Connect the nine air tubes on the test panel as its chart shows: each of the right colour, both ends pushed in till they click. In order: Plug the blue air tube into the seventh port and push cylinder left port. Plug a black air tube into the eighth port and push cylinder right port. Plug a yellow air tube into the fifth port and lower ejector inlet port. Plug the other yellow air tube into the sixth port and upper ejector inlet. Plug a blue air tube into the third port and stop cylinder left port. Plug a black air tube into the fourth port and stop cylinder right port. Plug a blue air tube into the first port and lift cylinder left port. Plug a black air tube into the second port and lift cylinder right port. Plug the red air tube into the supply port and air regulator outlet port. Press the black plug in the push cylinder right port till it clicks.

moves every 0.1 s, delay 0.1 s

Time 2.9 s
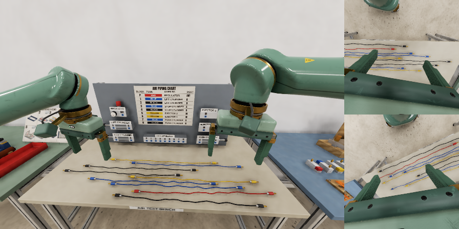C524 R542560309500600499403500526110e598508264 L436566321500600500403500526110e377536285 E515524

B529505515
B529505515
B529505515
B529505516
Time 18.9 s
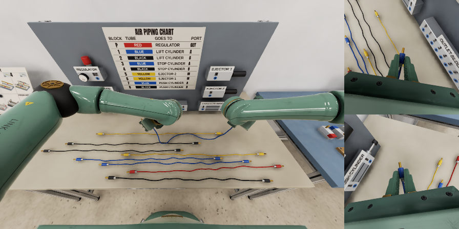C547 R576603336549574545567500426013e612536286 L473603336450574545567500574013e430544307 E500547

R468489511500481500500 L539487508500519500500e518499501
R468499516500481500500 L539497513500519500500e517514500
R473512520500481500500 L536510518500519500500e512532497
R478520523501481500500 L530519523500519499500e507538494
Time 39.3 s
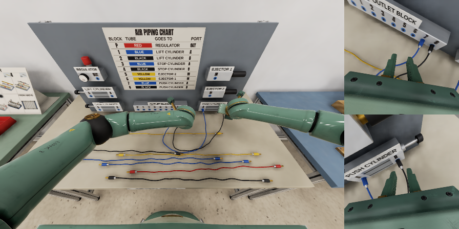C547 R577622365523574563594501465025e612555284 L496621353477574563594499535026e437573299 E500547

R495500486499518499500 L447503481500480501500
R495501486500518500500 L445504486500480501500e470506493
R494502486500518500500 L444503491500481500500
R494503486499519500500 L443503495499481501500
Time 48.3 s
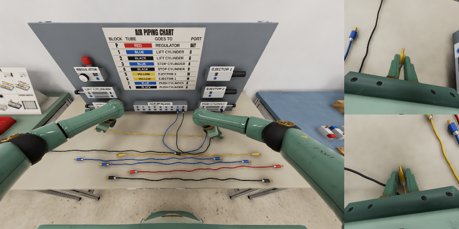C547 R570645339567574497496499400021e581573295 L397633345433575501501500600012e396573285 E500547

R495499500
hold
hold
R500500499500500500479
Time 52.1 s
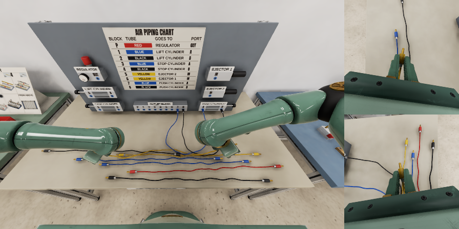C547 R562609309563574524536499407012e595538298 L420616308437575523534500594012e388548288 E500547

R494469523500481500500e510483494 L544476528500519500500
R495469523501481499500 L543475528500520500500e527485519
R495469523501481500500 L543475528500520500500e525485516
R495469524500480500500 L544476528500520500500
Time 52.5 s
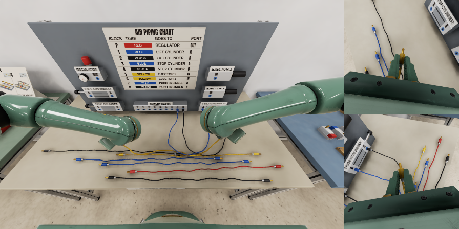C547 R560596320554574540560500420012e601533294 L439605320446574539559500581012e401541298 E500547

R495471524500480500500 L544478528500519500500
R495474527501481500500 L543482531500520499500
R494478531501481500500 L543488533501520499500
R494487534501480500500 L542500534501520500500
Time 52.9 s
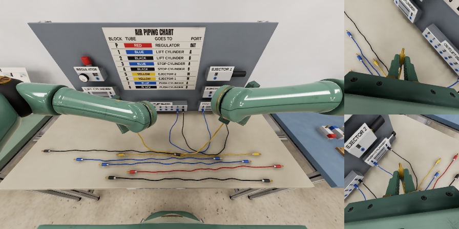C547 R558584331540575553580500440012e608539290 L458597333460575552580501560012e409543302 E500547

R494497536501480500500 L541512534501520500500
R495508535501481500500e506533490 L537523533501520499500e514544496
R495516534501480500500 L533532532501520499500e511540494
R496522532501480500500 L530537531501520499500
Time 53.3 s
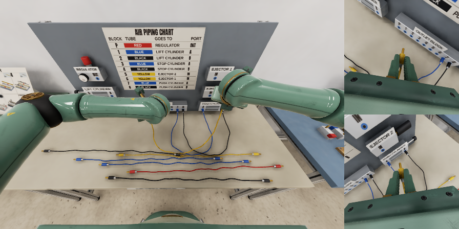C547 R555584346523575562594499465012e610551286 L475603347476575562593501535012e417559301 E500547

R497525530501480500500 L528538531501520499500
R497526530501480501500 L526538532500520499500
R497526530501482501500 L524538531500519500500
R497525527501488501500 L518533528501513499500
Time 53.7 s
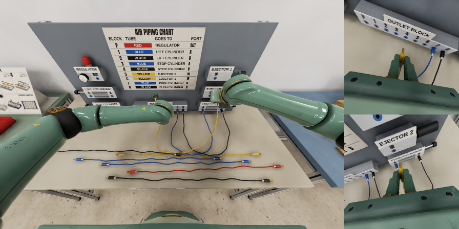C547 R555595360505574567600499493012e612558283 L488619361494575566600501508012e424565301 E500547

R497523523 L511526522
R497515513 L504514512
R498505503 L500505503
hold
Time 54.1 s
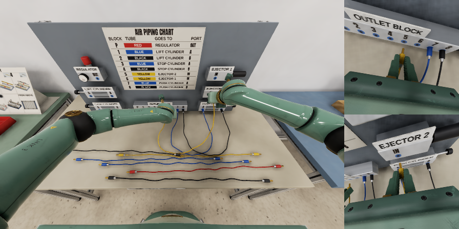C547 R554602368500574567600500500012e609560284 L492628369500574567600500500012e429568301 E500547

hold
hold
hold
R499500506500499500500 L499500505
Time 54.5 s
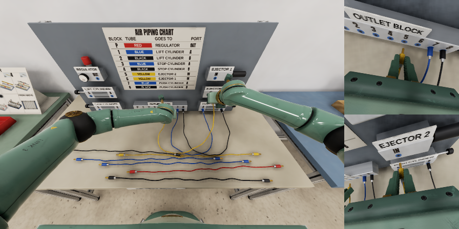C547 R554602368500574567600500500012e609560284 L492628369500574567600499500012e429568301 E500547

R499500512 L499500510
R500500512 L499500511
R500499508 L499500508
R500498505 L500499505
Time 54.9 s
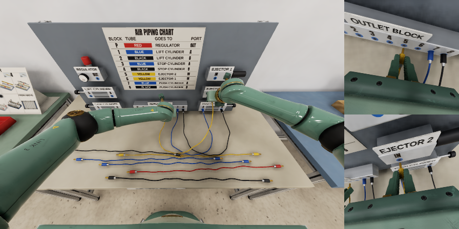C547 R554603372499574567600500501012e607560286 L492629372500574567600500500012e431567301 E500547

R500498504 L500499504
R500499504 L500499503
R500500503 L500499503
hold
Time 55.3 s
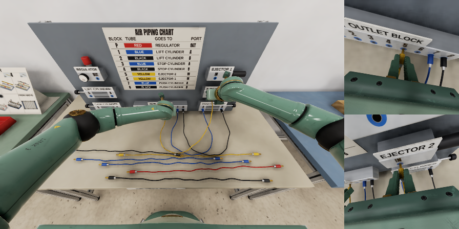C547 R554602374499574567600500501012e606560287 L492628374500574567600499500012e432567301 E500547

R500500501
hold
hold
R500500504 L499500505
R500500508 L499500509
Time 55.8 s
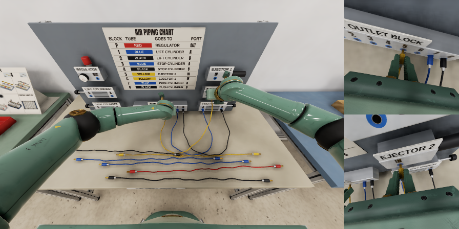C547 R554603375499574567600500501012e606560288 L492628375501574567600499500012e432567302 E500547

R500500511 L499500511
R500501511 L499501510
R500501511 L499501511
R500501512 L499501512
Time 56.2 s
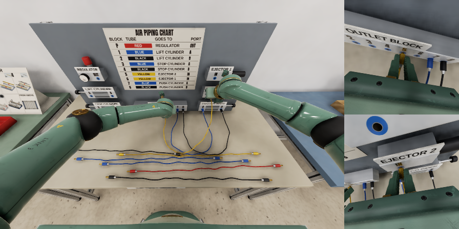C547 R554603378499575566600500501012e604560290 L492629378500575566600500500012e434567303 E500547

L499501511
hold
R500501505 L499501505
R500500502 L499500502
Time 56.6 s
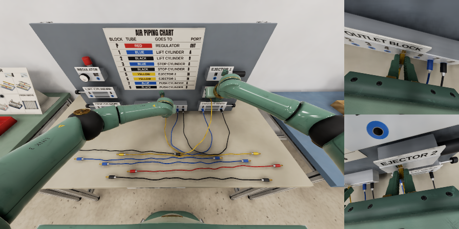C547 R554603378499575566600500501012e603560290 L492628378500575566600500500012e435567303 E500547

R500500500 L499500500
R500500499 L499500499
R500500499 L499500499
hold
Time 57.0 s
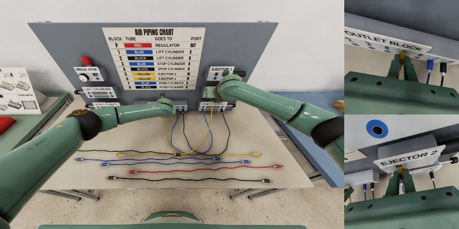C547 R554603377499574567600500501012e604560288 L492628377501574567600499500012e433567302 E500547

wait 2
R500500499500500500513 L499500499500500501513
hold
R499499499
L501499499
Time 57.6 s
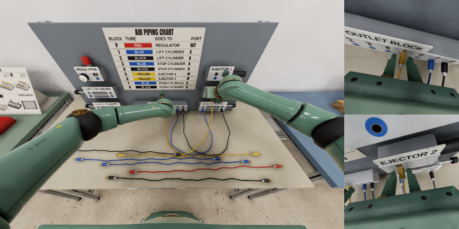C547 R554603377499574567600500501025e604560288 L492629377500574567600500500025e434567302 E500547

R500498498 L501498498500499500500
R500489490500501500500 L500489490500498500500
R501480480500504500500 L499481480500496500500
R504479472500510500500 L495480473500490500500
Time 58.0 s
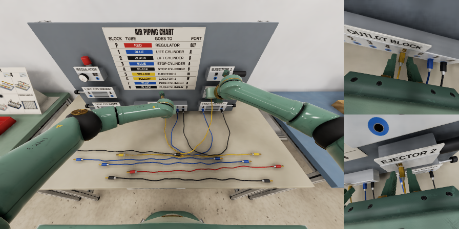C547 R554600374500574567600500500025e607559287 L492626374499574567600500502025e431566301 E500547

R509484468500515500500 L491485470500485500500e494499500
R514493467500518500500 L486492469500482500500
R518500467499519500500 L482497469500481500500
R519507467499519500500 L481501469500481500500
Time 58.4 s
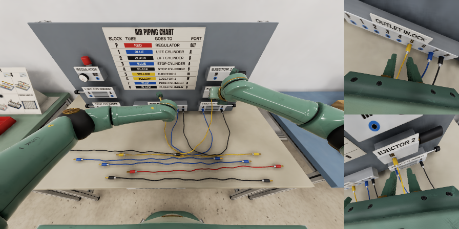C547 R558594361514574566598501478025e611558284 L487620362485574565597499523025e428567301 E500547

R520512469499519500509 L480503469500481501509
R521516472499519499500 L479503470500481501500
R523518473499520499500 L479503471500481501500
R524518475500520500500 L478503471500481501500
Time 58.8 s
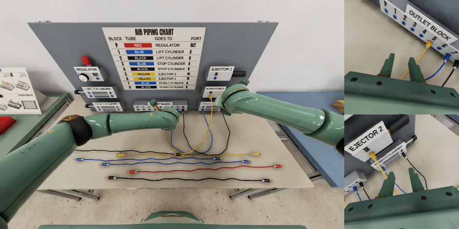C547 R567600348532574559588500453034e613560281 L479621349468574559587499548034e426572298 E500547

R525517476500519500500 L477503472500481501500e496507495
R526518476499519500500 L475504473500481500500e493499499
R526518477499519500500 L474503475499481500500e492486505
R525518478500519500500 L473503476499481500500e493474511
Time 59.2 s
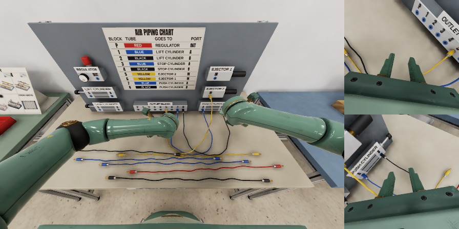C547 R577607338546574548572500430034e616562277 L469623338454574548571499570034e423572298 E500547

R526518477500519500500 L472503477500480501500e494467513
R527518477499519499500 L471503477500480501500e496465512
R526517478499519500500 L472502476499480500500e495467509
R526517478500519500500 L471502476499480500500e492476504
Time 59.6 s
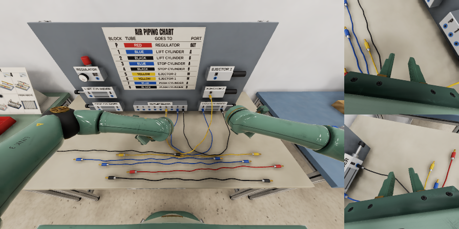C547 R588615328558574533550500413034e618563273 L457624328442574534550499587034e420558302 E500547

R526517478500518500500 L471503477499481500500
R526518478499518500500 L471504477499481500500
R525519479499518500500 L471506477499480500500
R523522481500518500500 L473511478499480500500
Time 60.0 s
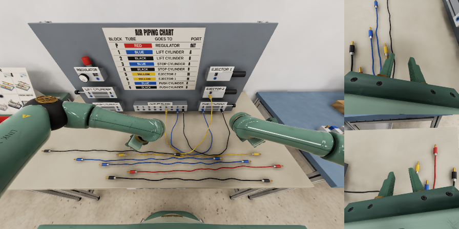C547 R600623319565574516524500403034e621564269 L445626319435574516524500597034e414554302 E500547

R521525483500518500500 L476516481500482501500
R516524487500514500500 L481520485500486501500
R511521491500509500500 L488519490500491500500
R505512496500504500500 L494512495499495500500
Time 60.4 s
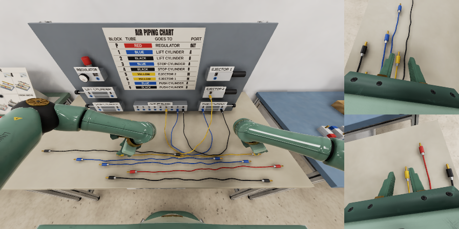C547 R608633313567574501502500400034e621567267 L436633312433574501501500600034e410557299 E500547

hold
hold
hold
hold
hold
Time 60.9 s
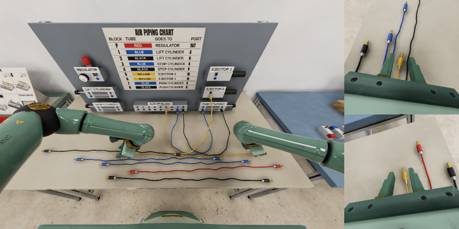C547 R608635312567574500500500400034e621567267 L435635311433574498498501600034e410558299 E500547

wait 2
R500507499500501500487 L500508500501500500487
R499515498500502500500 L500516501
R499517498 L500518501500501499500
R498515498 L500515501e499516495
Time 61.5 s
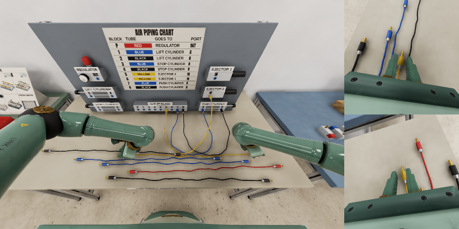C547 R608640312567574498498500400021e619570267 L435640312433574499498500600021e411562298 E500547

R499512498 L500512500
R499509498 L500509500501500500500
L500504500
hold
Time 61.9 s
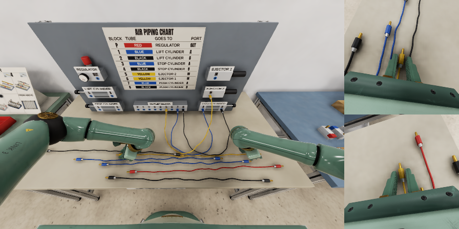C547 R608644311567574498498500400021e618571268 L435643312433574500499499600021e411565297 E500547

R499500501
R500500501500500500479 L500504499499500499479
hold
hold
hold
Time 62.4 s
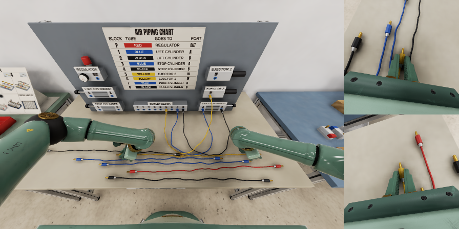C547 R608644311567574498498500400012e618571268 L435643312433574500499499600012e411565297 E500547

R498491500 L501495500
R497477499 L503480499
R495466491500499500500 L505467491500502500500
R494463478500496500500 L507462478500504500500
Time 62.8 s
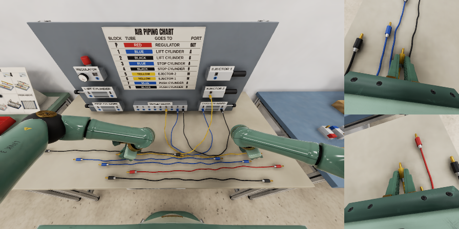C547 R607637310567574499498500400012e621567266 L436638311434575500499499600012e410559298 E500547

R491462473500491500500 L512464473500508501500
R487462477500486499500 L520468478499514501500
R483462489499483499500 L526471492499517501500
R480460505499482499500e502480508 L530473509499518501500e523483509
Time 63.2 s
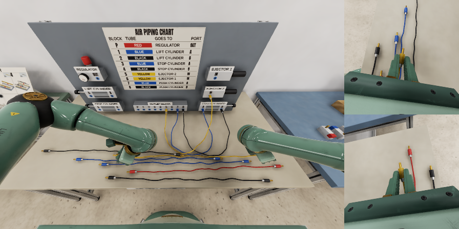C547 R602621302566575510515501401012e627559262 L442624302434575511516499599012e416547303 E500547

R479460516499482499500e498475516 L530474521500518501500
R478460521499481499500e497474517 L530475526500519500500
R479460522500481500500e497474514 L530476528500519500500e516486505
R480460522500481500500 L530476527500519500500e515485504
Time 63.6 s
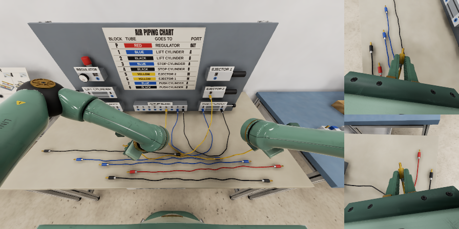C547 R593604309561574527541500409012e626549268 L455613311439574528542500591012e424542306 E500547

R480460523500481500500 L530476528501519500500e514484503
R479460523500481500500 L530476528501519500500e511487502
R479460523501481500500 L529477528500519500500e506496501
R480460523501481500500 L530478529500519499500
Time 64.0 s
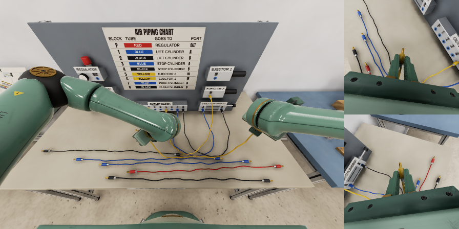C547 R584587319551575543565500424012e624543272 L468603323449574544565500576012e428537307 E500547

R480461523500482500500 L530484530500519499500
R480461523500482500500 L530492532501519500500
R479464525501481500500 L528503534501519500500
R477467529501480500500 L527513534501519500500
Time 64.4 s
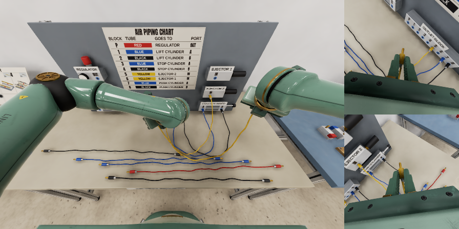C547 R576571329537575555583500444012e622541275 L482597336463574555583500555012e430547306 E500547

R476475534501481500500 L523522532501519500500
R475486538501481500500 L520529530501519499500e499538490
R475497540501481500500 L518533528501520499500
R476508541501481500500 L518535528501520499500
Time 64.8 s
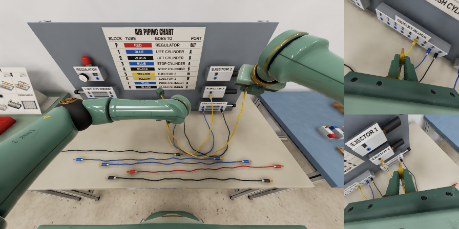C547 R565562344520575563595500470012e615546283 L492607350479575563595500531012e431562303 E500547

R479516540501481500500 L517535528500520499500
R481520540501481501500 L516535528500519499500
R484522536501486501500 L512532526500514499500
R489522530 L509527523500508499500
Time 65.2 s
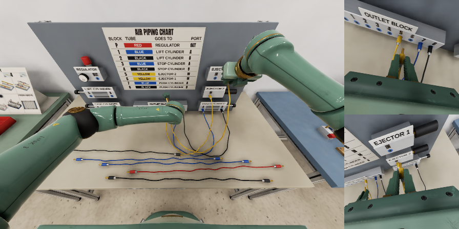C547 R557569362502575566600500496012e608556287 L499621363497574567600501504012e434566302 E500547

R494517519 L506519516
R498509508501500500500 L502509507
hold
hold
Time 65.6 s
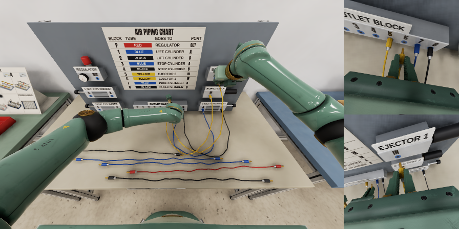C547 R554574369500575567600500499012e605559288 L501628369500574567600500500012e437568301 E500547

hold
hold
hold
R500500499
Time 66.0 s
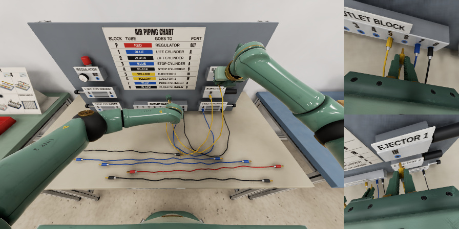C547 R554575369500575567600500499012e605559288 L501628368500574567600500500012e437568301 E500547

hold
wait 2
R498500505500499500500 L500499505
R497500510501498500500 L500499511501501500500
R498499510501498500500 L500499511
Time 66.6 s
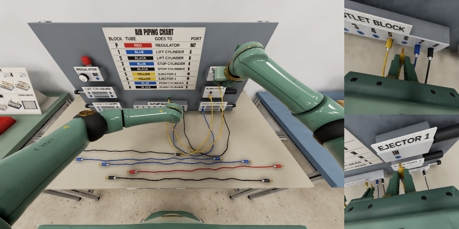C547 R554575371499574567600500501012e604559289 L501628371501574567600500499012e438567302 E500547

R499499507 L500499507
R500499504 L500499504500500500500
R500499504 L500499504
R500499504 L500499504
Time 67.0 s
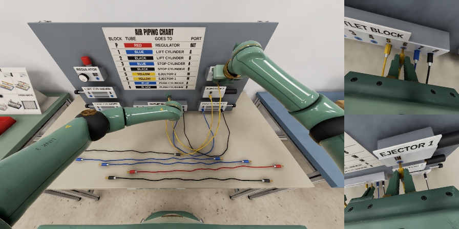C547 R554575374499574567600500501012e603559290 L501628374501574567600500499012e440567302 E500547

R500499503 L499499504
hold
L500499501
hold
